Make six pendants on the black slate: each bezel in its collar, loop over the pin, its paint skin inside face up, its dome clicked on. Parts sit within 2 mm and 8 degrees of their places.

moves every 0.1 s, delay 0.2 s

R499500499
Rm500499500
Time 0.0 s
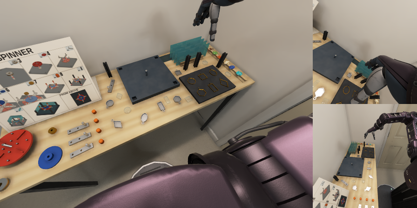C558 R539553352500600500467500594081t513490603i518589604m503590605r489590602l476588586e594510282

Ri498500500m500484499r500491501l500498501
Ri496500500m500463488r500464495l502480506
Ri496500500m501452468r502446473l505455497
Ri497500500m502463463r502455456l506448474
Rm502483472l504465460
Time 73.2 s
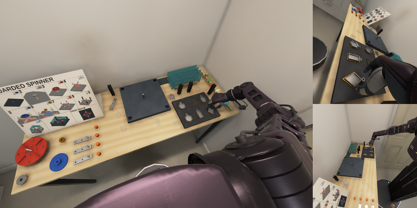C558 R588663345500600500403500522023t512514604i512564605m505536562r492534555l482533550e594589286

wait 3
R489497494500501500500
R478496488500502500500
R466495480500502500500e521484478
R458494476500503500500
R453493473500503500500
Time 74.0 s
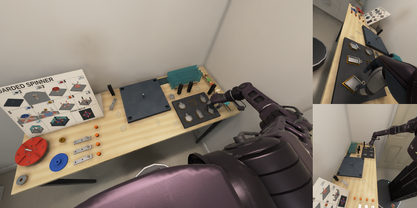C558 R584662343500600500403500524023t512514604i512564605m505536562r492534555l482533550e597588282

R451493473500504500500
R451494473500504501500
R452496473500503501500
R456500475500503500500
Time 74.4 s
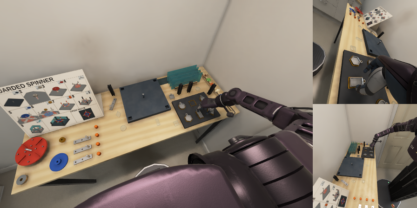C558 R567660333501600500404501528023t512514604i512564605m505536562r492534555l482533550e604579277

R460504478500503500500
R470508485500502501500
R480510490500501501500
R490507495
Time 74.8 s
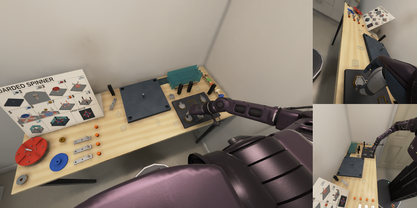C558 R550660323501600500405501532023t512514604i512564605m505536562r492534555l482533550e605577276

hold
hold
hold
B503499498
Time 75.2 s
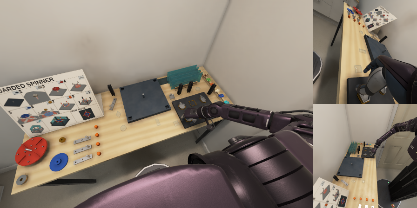C558 R544663321500600500406500533023t512514604i512564605m505536562r492534555l482533550e604581276

B511496494
B523492487
B535488480
B545484474
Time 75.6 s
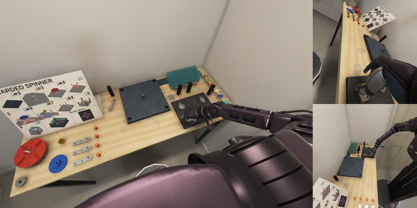C558 R545662321500600501406500533023t512514604i512564605m505536562r492534555l482533550e604581277

B553480469
B559477466
B561477464
B562477464
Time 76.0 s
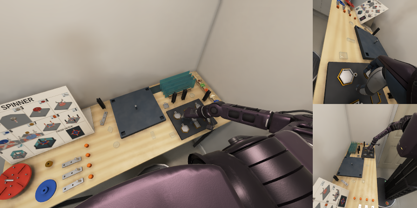C558 R545662321500600500406500533023t512514604i512564605m505536562r492534555l482533550e604581274

B560478465
B554479469
B547482472
B539486477
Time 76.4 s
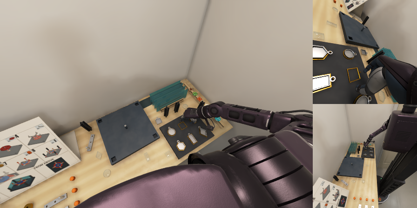C558 R545663320500600500406500533023t512514604i512564605m505536562r492534555l482533550e604580273

B528490484
B516494491
hold
hold
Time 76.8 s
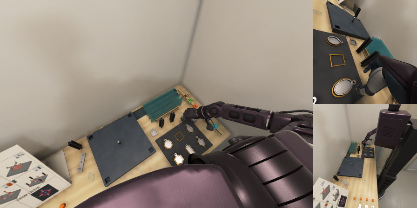C558 R544663320500600500406500533023t512514604i512564605m505536562r492534555l482533550e604580274

hold
hold
hold
R491493498501496500500
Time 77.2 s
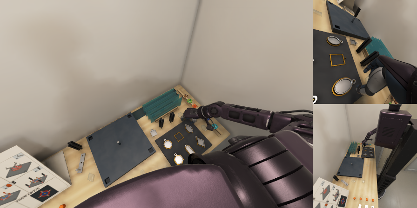C558 R544662321500600500406500533023t512514604i512564605m505536562r492534555l482533550e604581277

R481486491502492499500
R470483481503486499500
R462485473503483499500
R457488469504480500500
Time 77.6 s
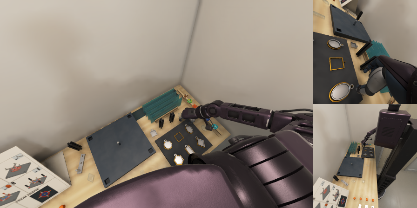C558 R540659318501600502403500526023t512514604i512564605m505536562r492534555l482533550e604580276

R456490469504480500500
R452492475504478500500
R448492484504478500500
R446492497504478501500
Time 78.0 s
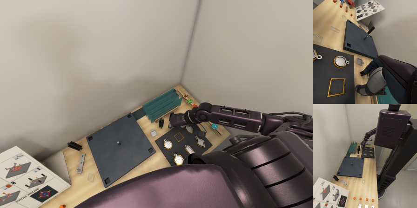C558 R526655308500600507400500503023t512514604i512564605m505536562r492534555l482533550e602585277

R447494507504479501500
R451504514504480501500
R457515516503482501500
R471528513502487501500
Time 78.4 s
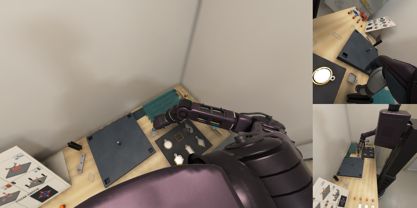C558 R503652306496599513405500469023t512514604i512564605m505536562r492534555l482533550e588599284

R486536509502493501500
R497534504501497501500
R501525501
R501513499
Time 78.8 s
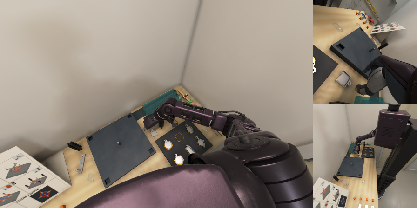C558 R493664311493599515411500454023t512514604i512564605m505536562r492534555l482533550e574607289

hold
hold
hold
R503504496
R507508492
